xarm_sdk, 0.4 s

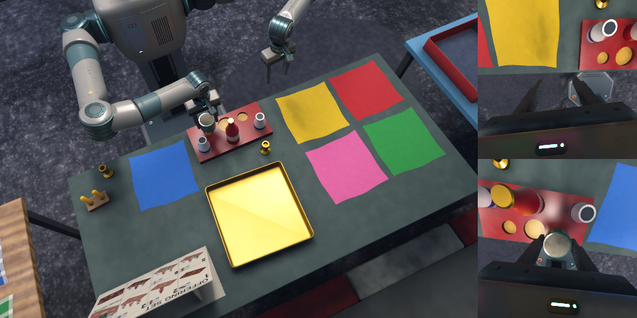R 452 71 107, 0 -1 -100, 0 -100 1, 68. L 405 407 162, 0 0 -100, 12 -99 0, 76. Base. Camera 1146 -39 1274, -38 13 -92, 41 91 -4
right.set_servo_cartesian([452.2, 70.6, 106.7, 179.5, 0.2, 0.0])
right.set_gripper_position(448)
left.set_servo_cartesian([405.1, 407.4, 161.8, 179.8, 0.0, 6.7])
left.set_gripper_position(505)
base.move(0.0, 0.0, 0.0)

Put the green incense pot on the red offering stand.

right.set_servo_cartesian([452.2, 144.4, 84.1, 179.8, -0.1, 0.1])
right.set_gripper_position(409)
left.set_servo_cartesian([405.1, 407.4, 161.9, 179.8, 0.1, 6.7])
